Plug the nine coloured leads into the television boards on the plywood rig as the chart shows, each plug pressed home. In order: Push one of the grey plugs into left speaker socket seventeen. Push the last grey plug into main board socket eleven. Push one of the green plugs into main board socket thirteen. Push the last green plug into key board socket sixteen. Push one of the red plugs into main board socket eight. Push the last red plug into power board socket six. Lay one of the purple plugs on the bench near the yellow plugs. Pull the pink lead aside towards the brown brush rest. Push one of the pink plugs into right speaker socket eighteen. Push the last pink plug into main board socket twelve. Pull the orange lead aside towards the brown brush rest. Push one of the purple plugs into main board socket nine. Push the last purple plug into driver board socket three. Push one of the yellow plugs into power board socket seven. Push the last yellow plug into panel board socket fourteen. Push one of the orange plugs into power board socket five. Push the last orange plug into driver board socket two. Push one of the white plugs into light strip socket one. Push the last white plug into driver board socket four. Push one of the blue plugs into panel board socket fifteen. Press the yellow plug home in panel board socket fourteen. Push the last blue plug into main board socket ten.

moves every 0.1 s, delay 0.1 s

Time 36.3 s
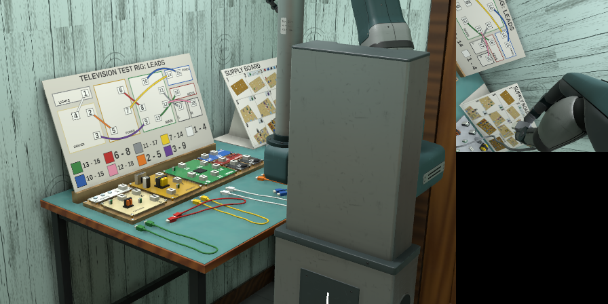C518 R545551739533587538424500565002t516535624i516559625m507545563e578504619

B546500501
B539500501
B532500500
B524500500
B517500500
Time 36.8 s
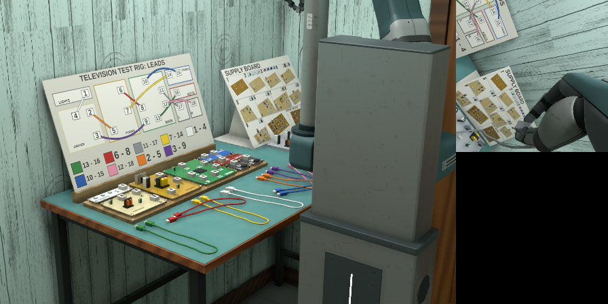C518 R559551756532587538424500565002t516535624i516559625m507545563e590504634

hold
hold
hold
hold
hold
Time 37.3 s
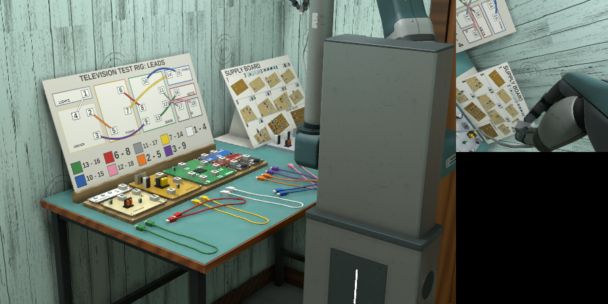C518 R559551757532586538424500565002t516535624i516559625m507545563e591504636

hold
hold
hold
hold
R487501478497500503500
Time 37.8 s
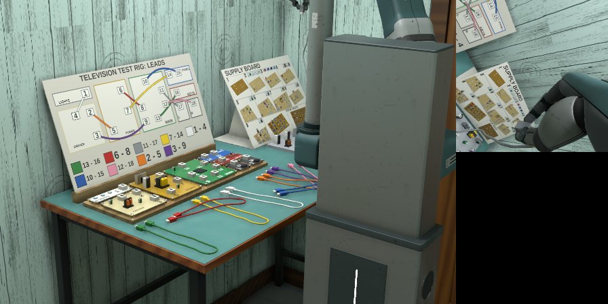C518 R560551757532586538424500565002t516535624i516559625m507545563e591504636

R473502455494500505500
R466502442493500506500t501509498i502490497
R465503442492500506500t501511497i502489496
R465505444491500506500t501512496i502487495
R464504444491500506500t501514496i502485495
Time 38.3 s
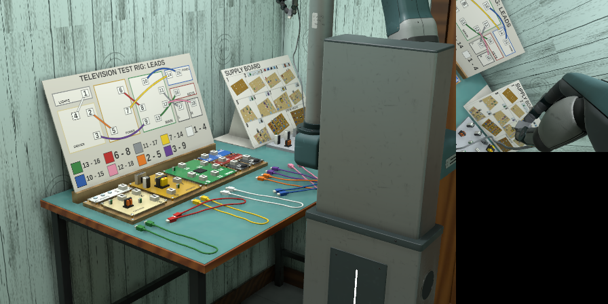C518 R545553734524592529424499565002t517535625i516559625m507545563e592498620

R464503443492500506500t501516495i502484494
R463503442492500507500t501517494i503483494
R463504442491500507500
R463504442491500506500
R463504442491500506500i503482493
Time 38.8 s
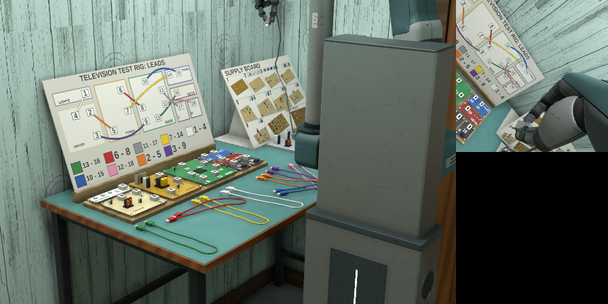C518 R527555706513598516424500565001t517536625i516559625m507545563e595495607

R463504441491500507500
R463504441492500507500
R465504445492499506500
R477502463
R489501484497500502500
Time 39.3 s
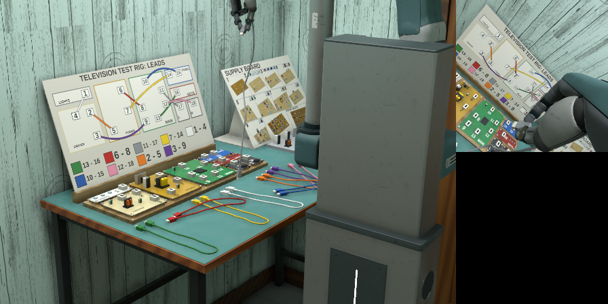C518 R509557677502600503423500564001t517536625i516559625m507545563e597494601

R496500495
Rt501511496i502487495
Rt500507498i501491497
hold
hold
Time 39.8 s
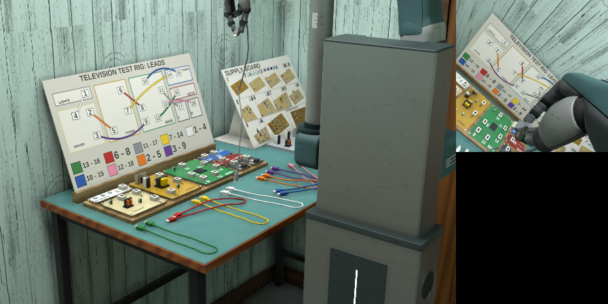C518 R508557676502600502423500564002t517535625i516559625m507545563e597494601

R499500499
hold
hold
hold
hold
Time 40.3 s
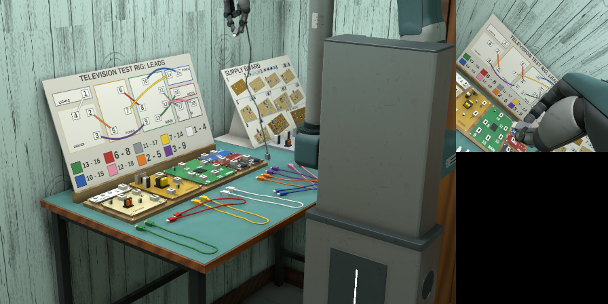C518 R507557676501600502423500564002t516534625i516559625m507545563e597494601

hold
hold
hold
hold
hold
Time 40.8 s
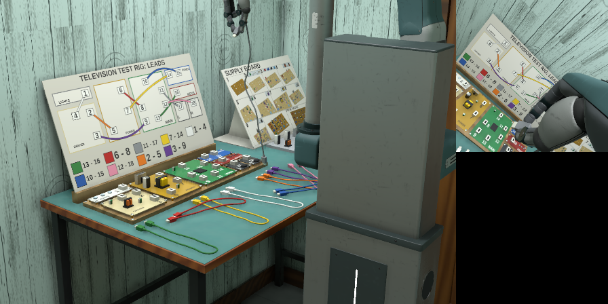C518 R507557676501600502423500564002t516534625i516559625m507545563e597494601

hold
hold
hold
hold
hold
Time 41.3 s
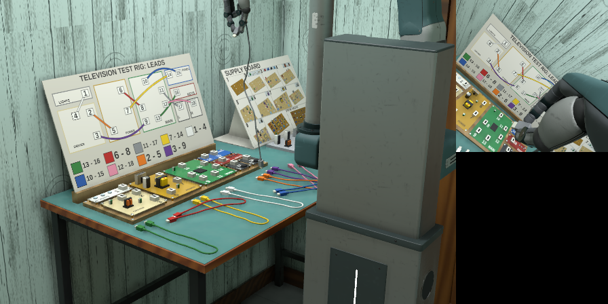C518 R507557676501600502423500564002t516534625i516559625m507545563e597494601

R507517508501500499500
R513533517503500498500
R519539525504500497500
R523535529505500496500t501511497i501490497
R527532535506500496500t501513496i502489496
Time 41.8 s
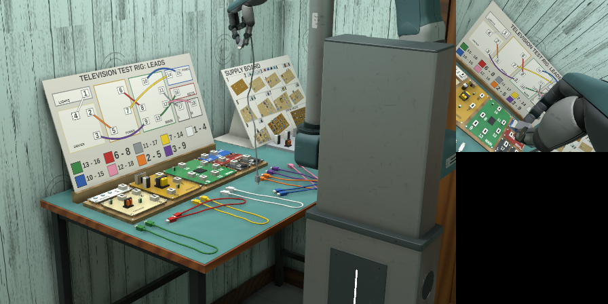C518 R514571685506600506423500564002t516535625i516559625m507545563e595494604

R529532540506500495500t501514496i502487496
R526533544506500495500t501515495i502485494
R521535547506500495500t502517494i503483494
R516536549506500496500i503482493
R511539550505500497500
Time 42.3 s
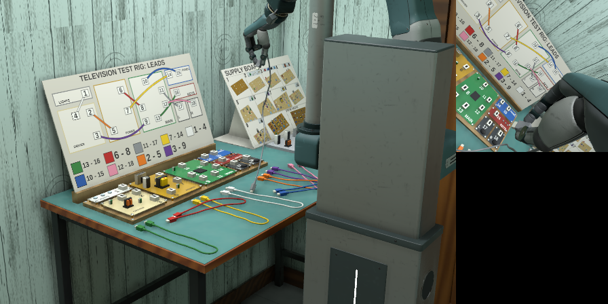C518 R525587704513598515423501564001t517536625i516559625m507545563e588497617

R504543547504501498500t501517494
R498546542504501499500
R492549535503502501500
R488551529502503503500
R483554523501503504500
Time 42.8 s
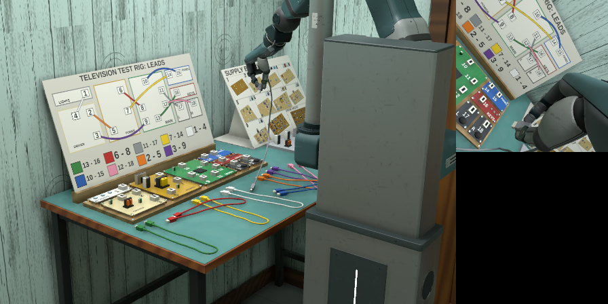C518 R525610725516597519425499566001t517536625i516559625m507545563e577509639

R480555519501503505500
R479554516501503505500
R480552514500503505500
R482549511500503504500
R484545508500502504500
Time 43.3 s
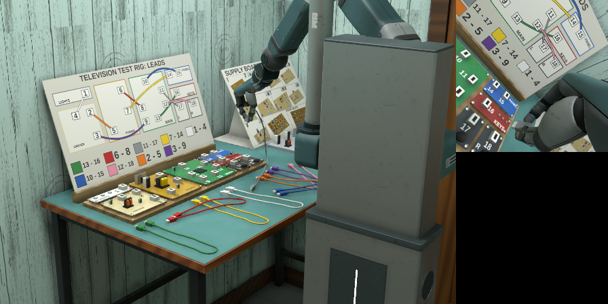C518 R516638735510598518429494570001t517536625i516559625m507545563e567528654

R487540503
R490536499501499501500
R491534497
R492531497501499501500t500512496i502487495
R495519497t500507498i502491497
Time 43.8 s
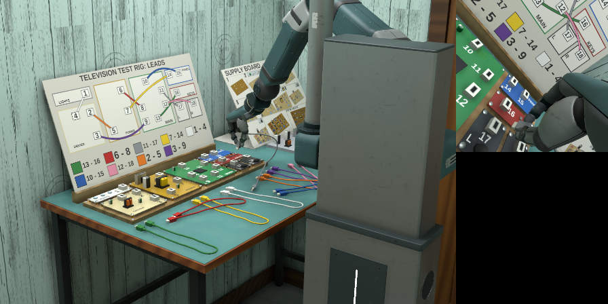C518 R510658736507598519429492570001t517536625i516559625m507545563e561542660

R498507499
R499500499500500500500
hold
R500499500
hold
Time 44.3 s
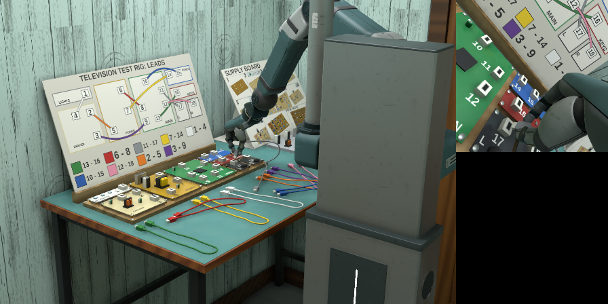C518 R509661735507598519429491570002t517535625i516559625m507545563e560543661

hold
hold
R501499500
hold
hold
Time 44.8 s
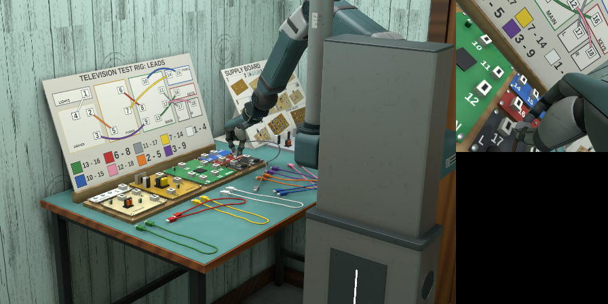C518 R510661735507598519429491570002t517535625i516559625m507545563e560543661

R500500500
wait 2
R500500500
R499503500496500497500i500492498
R498505501492501495500i500493498m500500501
R497505502t500507498
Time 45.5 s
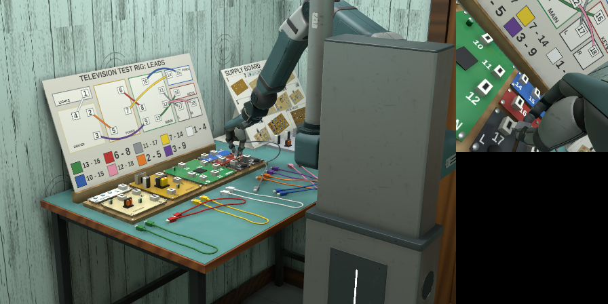C518 R509662735510599514429498570002t517535625i516559626m507545563e560545661

R498504502497500499500i501493498
R499504502m500500501
R499503502500500500500m500500502
R500502500
R500501497
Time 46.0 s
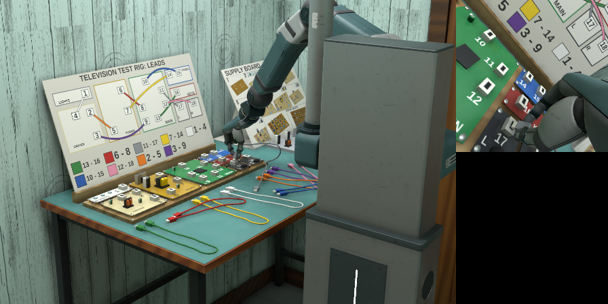C518 R509664736511599511429500570002t516535625i516559626m507545565e559547662

R499501496t500506498i501494498
R496500495500499500500
R495500495t500507498i501492497
R495500495500499500500t501508498i501491497m500500499
R496501495500499500500t501507498i501492498
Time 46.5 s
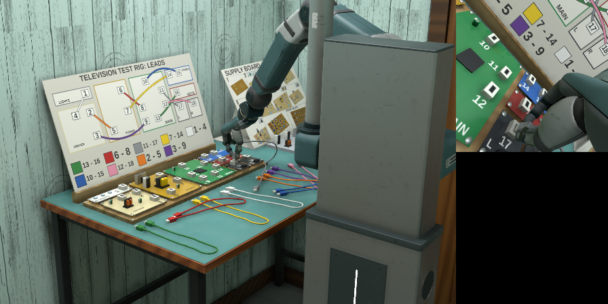C518 R507663734511599511428500570002t516535625i516559625m507545565e559546661

R496501496500499500500t500507498i501494498
Rm500499500
Ri501494498m500499501
R501500500
R502500500
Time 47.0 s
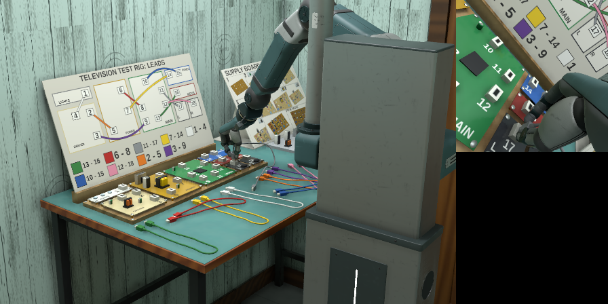C518 R506664733511599511428500569002t515535625i516560625m507544565e558546661

hold
R500501500
hold
hold
R500500500t501508498i501493498
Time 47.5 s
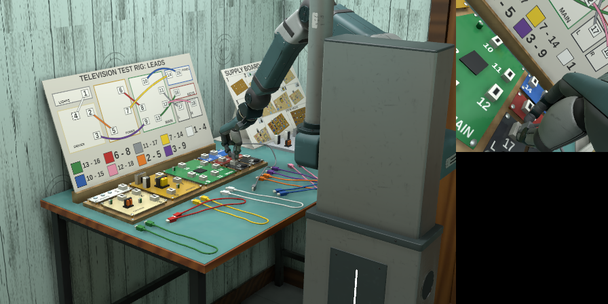C518 R507664733511599511428500569002t515535625i516560625m507544565e558546661

Rt501509498i501492498m500501500
Rt501510497i501491497m500501499
Rt501510497m500501498
R500501501t501509498i501492498
R500501502499503501500t501507498i501494498
R501502503498504502500t501508498i501493498m500499501
